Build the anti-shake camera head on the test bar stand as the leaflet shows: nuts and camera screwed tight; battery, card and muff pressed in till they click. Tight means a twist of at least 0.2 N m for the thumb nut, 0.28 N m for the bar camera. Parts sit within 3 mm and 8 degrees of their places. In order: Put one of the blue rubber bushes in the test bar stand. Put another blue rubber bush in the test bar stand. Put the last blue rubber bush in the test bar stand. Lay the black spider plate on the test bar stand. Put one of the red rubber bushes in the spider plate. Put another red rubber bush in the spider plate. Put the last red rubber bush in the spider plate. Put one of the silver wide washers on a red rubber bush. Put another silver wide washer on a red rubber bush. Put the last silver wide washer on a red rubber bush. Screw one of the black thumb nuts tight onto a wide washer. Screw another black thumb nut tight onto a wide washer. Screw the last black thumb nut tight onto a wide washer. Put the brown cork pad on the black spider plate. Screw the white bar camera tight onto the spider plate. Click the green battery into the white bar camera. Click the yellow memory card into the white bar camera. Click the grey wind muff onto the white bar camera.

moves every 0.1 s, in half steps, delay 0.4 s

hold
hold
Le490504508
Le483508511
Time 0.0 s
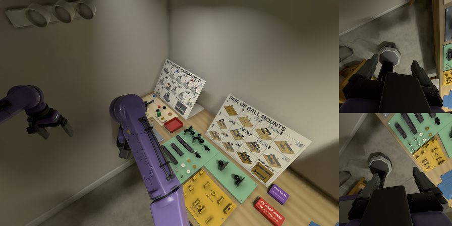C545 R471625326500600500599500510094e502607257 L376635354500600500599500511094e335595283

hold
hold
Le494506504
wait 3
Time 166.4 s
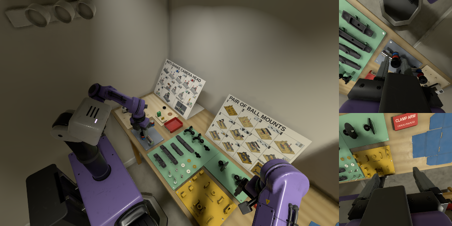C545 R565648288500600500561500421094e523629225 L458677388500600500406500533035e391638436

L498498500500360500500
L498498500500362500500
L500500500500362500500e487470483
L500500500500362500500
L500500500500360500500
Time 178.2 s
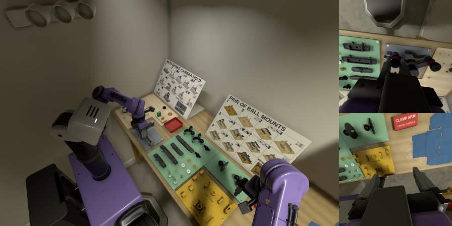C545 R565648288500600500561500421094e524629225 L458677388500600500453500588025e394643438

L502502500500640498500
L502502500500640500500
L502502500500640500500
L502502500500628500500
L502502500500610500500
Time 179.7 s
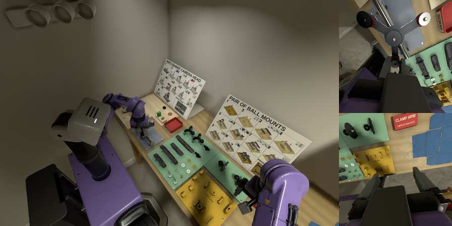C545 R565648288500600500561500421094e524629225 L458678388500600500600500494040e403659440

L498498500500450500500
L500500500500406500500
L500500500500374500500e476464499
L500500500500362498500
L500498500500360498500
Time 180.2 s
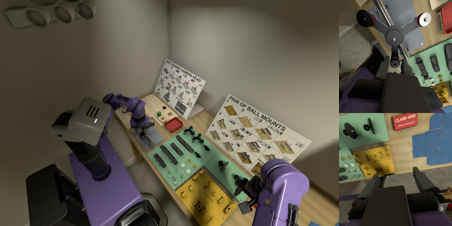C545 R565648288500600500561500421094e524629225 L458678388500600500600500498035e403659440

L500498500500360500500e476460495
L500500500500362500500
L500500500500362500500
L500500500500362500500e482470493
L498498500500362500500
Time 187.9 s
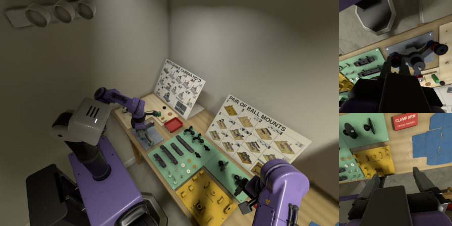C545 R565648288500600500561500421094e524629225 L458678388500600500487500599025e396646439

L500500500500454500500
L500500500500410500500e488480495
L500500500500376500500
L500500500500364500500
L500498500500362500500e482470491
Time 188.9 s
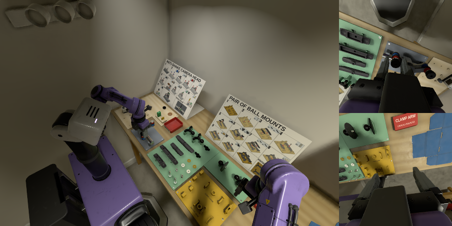C545 R565648288500600500561500421094e524629225 L458678388500600500413500549035e392640437

L502472506500474500500
L505448516500486500500
L516438545502480500500
L527448575500470500500
L535468600500460500500e496504502
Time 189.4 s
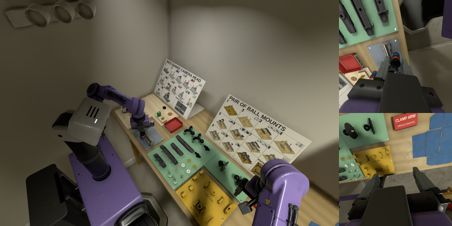C545 R565648288500600500561500421094e523630225 L458678388500600500403500477035e390636435

L539488612500454500500
L539506616502452500500
L539518616502452500500
L539528614502454500500
L541534614502454500500
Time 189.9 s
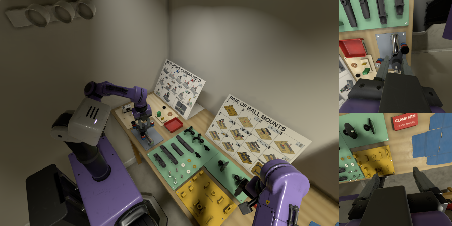C545 R565648288500600500561500421094e524629225 L463667401500600499410500456035e388633434

L541540614502452500500e524520509
L541546614502452500500e530524511
L539550614502452500500
L539550614502452500500
L539550614502452498500
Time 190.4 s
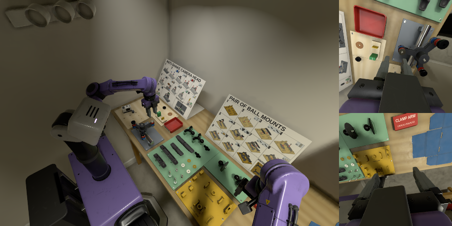C545 R565648288500600500561500421094e524630225 L471671425500600499431499428035e391636435

L541550614502454498500
L541552614502454498500
L537554608502456500500e560524503
L528556581502466498500e548526504
L518558551502478498500
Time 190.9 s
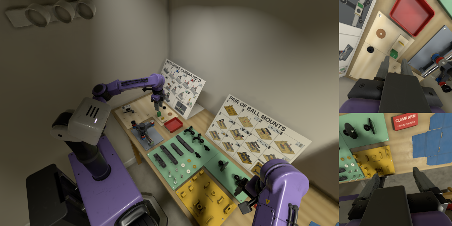C545 R565648288500600500561500421094e524629225 L479680447499600499458499409035e397639437

L509542522
hold
hold
L500502500
hold
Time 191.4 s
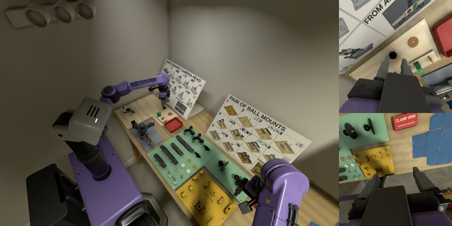C545 R565648288500600500561500421094e524629225 L486693468500600499486499401035e409644438

hold
hold
hold
hold
hold
hold
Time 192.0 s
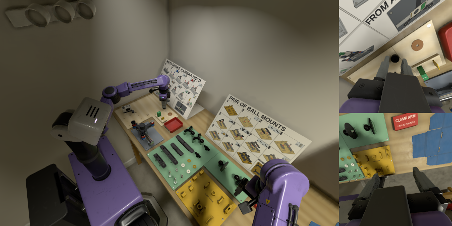C545 R565648288500600500561500421094e524629225 L486695468500600500487500401035e408644438

L498516500
L498532500
L498540500
L498534500
L498520500
hold
L500502500
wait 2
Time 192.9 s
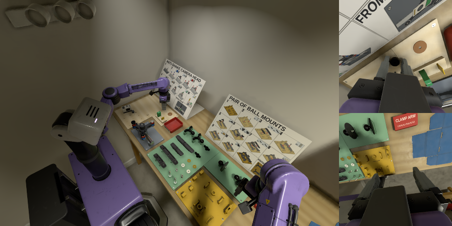C545 R565648288500600500561500421094e524629225 L486701468500600500487500401035e408646438

L500500500500500500486
hold
hold
hold
hold
L500498500500500500495
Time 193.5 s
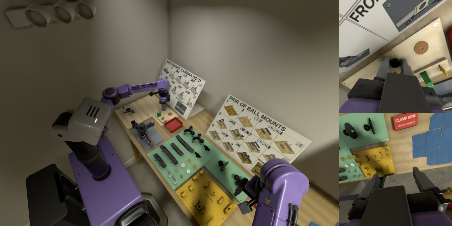C545 R565648288500600500561500421094e524629225 L486701468500600500487500401025e408646438

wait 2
L500500500
L500496500500498500500
L498476494500496500500
L495450486500492500500
L488434461500480500500e478476497
L481432439500468500500
L478438423500460502500
L474448419498456502500
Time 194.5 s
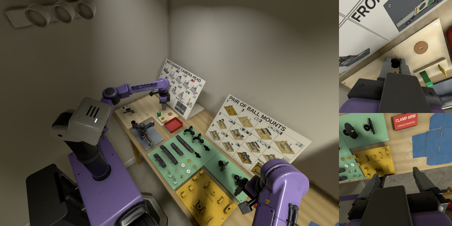C545 R565648288500600500561500421094e524629225 L486700468500600500488500401025e408646438

L474456417498456502500
L474462417498454502500
L474466415498454500500
L474466415498454500500
L474468415498454500500e472478489
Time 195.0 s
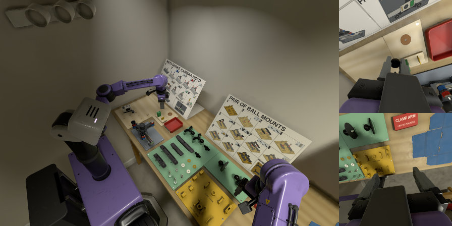C545 R565648288500600500561500421094e524629225 L482686454500600501513501401025e399638437

L474466415498454502500e476478489
L474468415498456502500
L474468417498456502500
L474470417500456500500
L474474419500456500500
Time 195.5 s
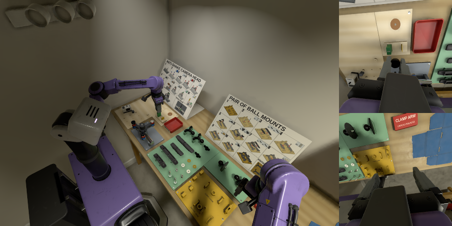C545 R565648288500600500561500421094e524629225 L477679438501600501542500409025e393633435

L479492433500464500500
L486508453498474502500
L493514476
hold
hold
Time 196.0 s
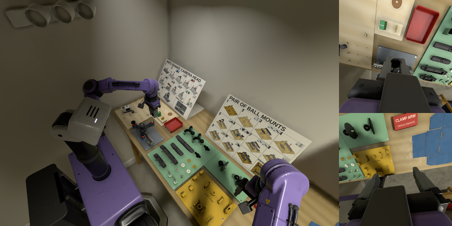C545 R565648288500600500561500421094e524629225 L471672419501600501572500430025e388626431

hold
hold
L498506500
L498510500
L498514500
L500514498
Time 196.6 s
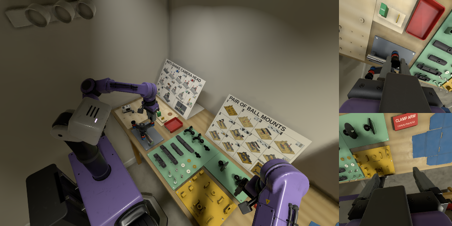C545 R565648288500600500561500421094e524629225 L469674414500600500577500436025e388626430

L500512498
hold
hold
hold
L500502498500546500500e502520510
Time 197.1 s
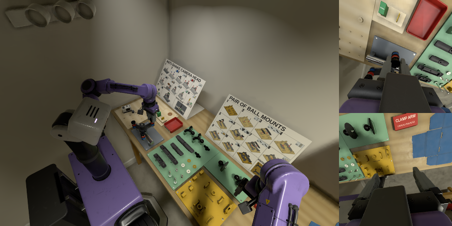C545 R565648288500600500561500421094e524629225 L469676414499600500577500436025e387626431

L500502498500592500500
L500502498500628500500
L500502500498638500500
L502502500498640500500e507534516
L502500500500640500500
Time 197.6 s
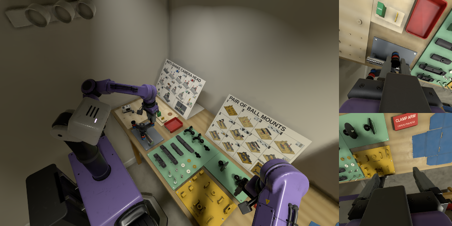C545 R565648288500600500561500421094e524629225 L469676414500600500568501427025e387627431

L502500500500640500500
L500500500500640500500e507532512
L500500500500640500500
L500500500500640500500
L500500500500640500500
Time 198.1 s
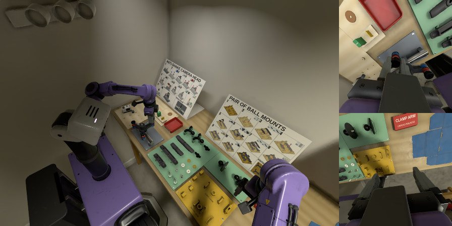C545 R565648288500600500561500421094e524629225 L469677414500600500464500407025e389635435

L500500500500640500500e510528508
L500500500498640500500
L502500500498640500500
L502500500500640500500e510530508
L502500500500638498500
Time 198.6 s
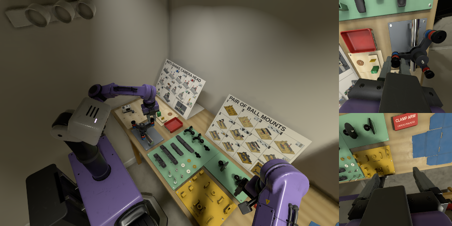C545 R565648288500600500561500421094e524629225 L469677414500600500403500474025e390640437

L502500500500638498500
L502500500500640500500e512530507
L502500500500640500500
L502500500500640500500
L502500500500640500500
